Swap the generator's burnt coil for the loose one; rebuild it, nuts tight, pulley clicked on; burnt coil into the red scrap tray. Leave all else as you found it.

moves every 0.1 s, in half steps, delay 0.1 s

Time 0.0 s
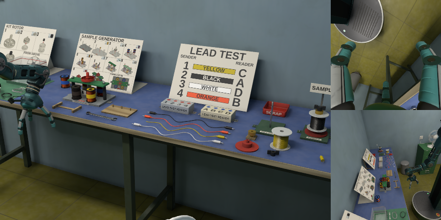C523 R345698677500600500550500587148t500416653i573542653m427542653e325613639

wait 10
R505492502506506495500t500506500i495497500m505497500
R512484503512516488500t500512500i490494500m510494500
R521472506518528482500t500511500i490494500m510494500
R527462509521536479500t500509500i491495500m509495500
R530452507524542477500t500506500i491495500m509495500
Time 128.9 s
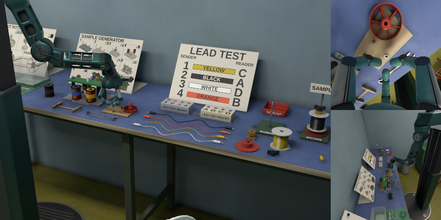C523 R432687708500600500470500405021t500481637i516509637m484509637e364611681

R498512501
hold
hold
hold
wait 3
R500516500
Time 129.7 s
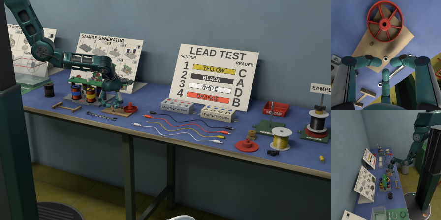C523 R432689708500600500469500405021t500481637i516509637m484509637e364611681

R500530500
R500536500
R502530499
R500518500
R500506500500500500500
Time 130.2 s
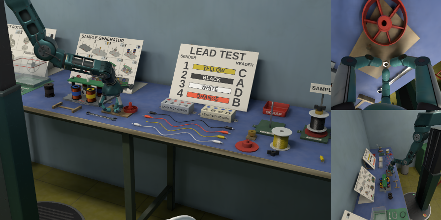C523 R432696708500600500469500405021t500481637i516509637m484509636e367610682

hold
Rt500503500i498499500m502499500
Rt500505500i496498500m504498500
Rt500505500
Rt500504500i496498500m504498500
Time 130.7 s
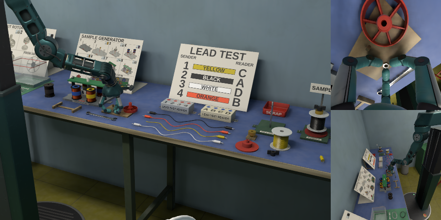C523 R432696708500600500469500405015t500485636i514508636m486508636e367610682

Rt500501500i498499500m502499500
Rt500505496i492495494m508495494
Rt500511491i484491486m516491486
Rt500514489i481489483m519489483
Rt500512491i484490486m516491486
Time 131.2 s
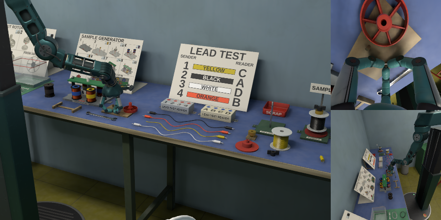C523 R432696708500600500469500405008t500488635i511506635m489506635e367610682

Ri484491486
Rt500511492i485491487m515491487
Rt500510492m514492488
Rt500510493i486492488
R500496500t500509493m513492489
R500480500i487492489
R499458504500498500500
R492436523500484500500
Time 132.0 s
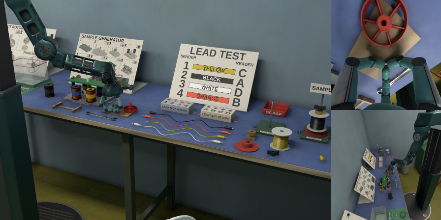C523 R432693708500600500469500405008t500488635i511506635m489506635e365611682

R481426545500470500500
R472426570500460500500
R463432585499454502500m513492490
R460436596499452502500m513492490
R461438598501454502500m513492490
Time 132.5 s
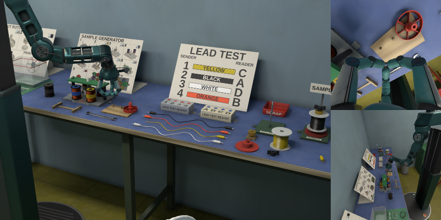C523 R426675723501600499500499400008t500488635i511506635m489506635e363611686

R462444594501456502500
R464454587501460502500
R472478570501468502500
R480502549502478501500
R490518525502488501500
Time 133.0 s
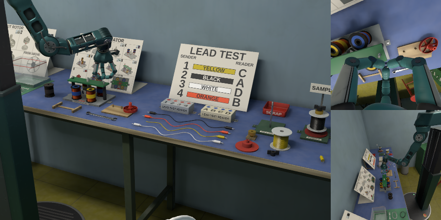C523 R417665744500600499533499406008t500488635i511506635m489506635e366608695

R496520509
R500512500500500500500
hold
hold
hold
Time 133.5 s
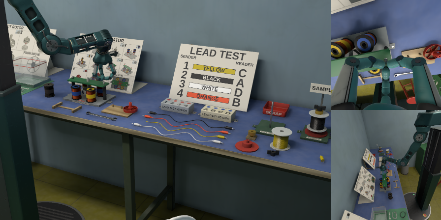C523 R416668746500600500536500407008t500488635i511506635m489506635e366608696

hold
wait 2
R499508498
R499516498
R500522500
R500520500
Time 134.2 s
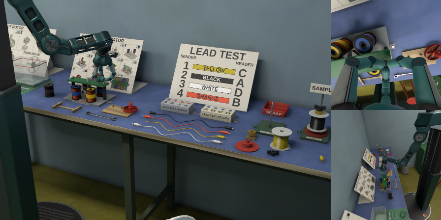C523 R416671746500600500536500407008t500488635i511506635m489506635e367608696

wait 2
R500500500
Rt500508494i488492489m512492490
Rt500506496i491494493m509494493
Rt500502499i497498498m503498498
Rt500499500i501500500m499500500
Rt500498500i501501500
Rt500498500i502501500m498501500
Rt500497500i502501500m498501500
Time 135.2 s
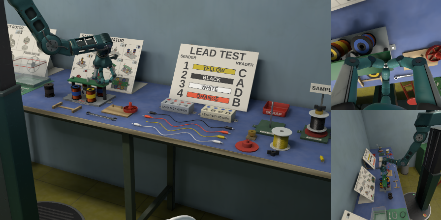C523 R416672746500600500536500407012t500486635i512507635m488507635e367608696

Rt500497500i503502500m497502500
Rt500497500
Rt500498501i502501501m498501501
Rm498501501
R501500502t500499501i501501501
R509502510
R512502520
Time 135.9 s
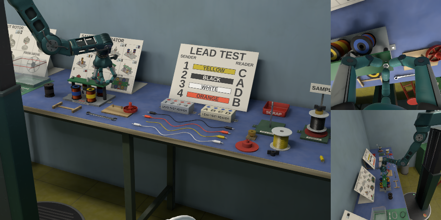C523 R416672746500600500536500407020t500482636i516509636m484509636e367608696

R498502523
R479500520
R475500501
R480500474m503498499
R491500459m501499500
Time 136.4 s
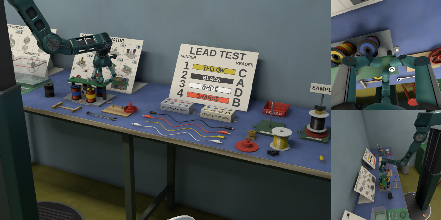C523 R414672749500600500536500407021t500482636i516509637m483510637e365609696

R496502455
R511502472
R529500494i498499498
R539498514i499500499
R542498524
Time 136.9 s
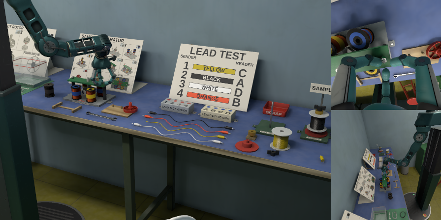C523 R416673743499600500537500407022t500479638i516509636m484509637e367608695

R524500527t500504498
R493502527
R470500525
R459498524
R464498506m504498498
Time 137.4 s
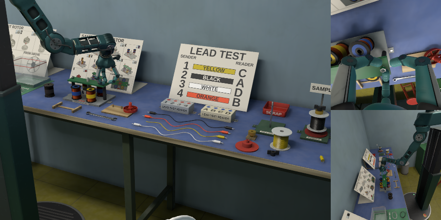C523 R417673748499600500536500407023t500482636i516509636m481511638e367607697

R478502481m503498498
R493502460m501500499
R498504449
R511502464t500499500i496498499
R527498492
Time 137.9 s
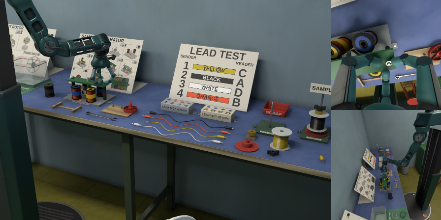C523 R414673743500600500536500407021t500482636i517510637m484509636e364610693

R537498515
R542500526t500502499
R526500528t500504498
R495500528i501500500
R470498525
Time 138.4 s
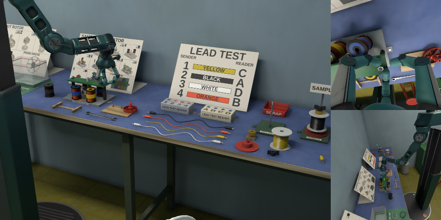C523 R420673747500600499536499407021t500481636i516509636m483510636e370606697

R456498523
R462498506
R478502481m503498498
R494502462m501499500
R501504450
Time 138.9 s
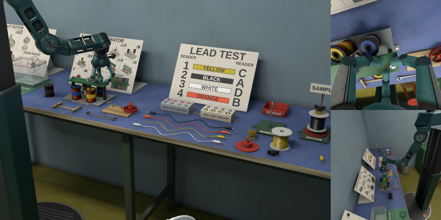C523 R414672749501600500537500407023t500481636i519511638m484509636e364609695

R513502463i496497498
R526498491
R535498515
R542500526
R526502528t500503499
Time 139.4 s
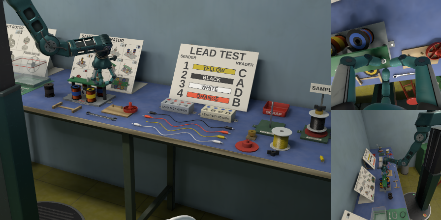C523 R417672744500600500537500407022t500479637i516509636m484509636e369607696

R497502526
R472498525
R458498522
R462498506
R476502482i501500500m504498498
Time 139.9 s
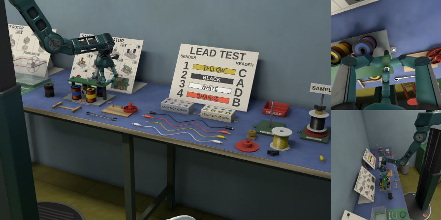C523 R415672749500600500536500407021t500481636i516509636m483510637e366608697

R492502463m501500499
R499504451i498499499
R513502463i495497498
R526498491
R537498515i499499500
